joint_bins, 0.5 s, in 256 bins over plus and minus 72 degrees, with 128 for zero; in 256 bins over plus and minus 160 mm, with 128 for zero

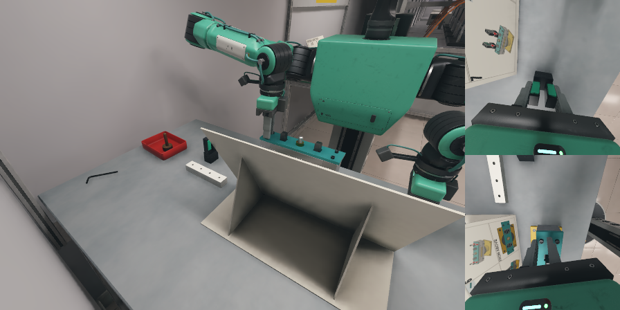R joints 117 44 -106 124 108 -82 155, 449 -163 156, 0 -1 -100, -98 -20 0, 19. L joints 91 54 -92 125 90 -89 -19, 467 222 64, 0 0 -100, -100 0 0, 44. Torso joints 569. Base. Camera 992 121 474, -66 -52 -55, -60 80 -2

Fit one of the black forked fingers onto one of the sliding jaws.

130 131 130 127 131 124 103 45 133 126 131 128 134 124 131 78 128 128 128 128
